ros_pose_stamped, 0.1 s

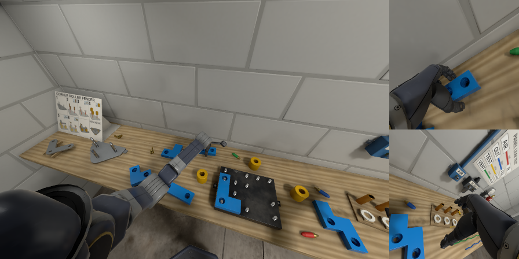R 411 -567 201, 23 -25 -94, 83 -46 32, 96, tips 15 -12 123, 21 106 124, 4 106 125, -13 107 122, -28 104 102. L 655 102 21, 0 0 -100, -99 -11 0, 68, tips 15 -5 124, 24 -88 125, 7 -89 125, -10 -40 66, -22 -39 60. Base. Head 17 42. Camera 114 22 685, 71 21 -67, 29 -96 0
right_pose: {position: {x: 0.4106, y: -0.5673, z: 0.2009}, orientation: {x: 0.854, y: 0.491, z: 0.039, w: 0.167}}
right_gripper: {position: 0.0960}
right_thumb: {thumb_x: 0.0150, thumb_y: -0.0121, thumb_z: 0.1230}
right_index: {index_x: 0.0211, index_y: 0.1057, index_z: 0.1242}
right_middle: {middle_x: 0.0040, middle_y: 0.1064, middle_z: 0.1253}
right_ring: {ring_x: -0.0125, ring_y: 0.1067, ring_z: 0.1216}
right_little: {little_x: -0.0281, little_y: 0.1044, little_z: 0.1022}
left_pose: {position: {x: 0.6552, y: 0.1021, z: 0.0212}, orientation: {x: 0.746, y: -0.666, z: 0.002, w: 0.000}}
left_gripper: {position: 0.0683}
left_thumb: {thumb_x: 0.0152, thumb_y: -0.0053, thumb_z: 0.1244}
left_index: {index_x: 0.0237, index_y: -0.0884, index_z: 0.1254}
left_middle: {middle_x: 0.0065, middle_y: -0.0888, middle_z: 0.1254}
left_ring: {ring_x: -0.0101, ring_y: -0.0400, ring_z: 0.0657}
left_little: {little_x: -0.0217, little_y: -0.0386, little_z: 0.0598}
base: {forward: 0.0000, left: 0.0000, turn_left: 0.000}
head: {pan: 0.289, tilt: 0.728}

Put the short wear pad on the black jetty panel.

right_thumb: {thumb_x: 0.0149, thumb_y: -0.0120, thumb_z: 0.1231}
right_middle: {middle_x: 0.0039, middle_y: 0.1063, middle_z: 0.1253}
right_ring: {ring_x: -0.0126, ring_y: 0.1067, ring_z: 0.1216}
left_pose: {position: {x: 0.6553, y: 0.1023, z: 0.0216}, orientation: {x: 0.746, y: -0.666, z: 0.002, w: 0.000}}
left_gripper: {position: 0.0636}
left_thumb: {thumb_x: 0.0152, thumb_y: -0.0093, thumb_z: 0.1244}
left_index: {index_x: 0.0237, index_y: -0.0844, index_z: 0.1254}
left_middle: {middle_x: 0.0065, middle_y: -0.0848, middle_z: 0.1254}
left_ring: {ring_x: -0.0102, ring_y: -0.0399, ring_z: 0.0654}
left_little: {little_x: -0.0215, little_y: -0.0386, little_z: 0.0598}
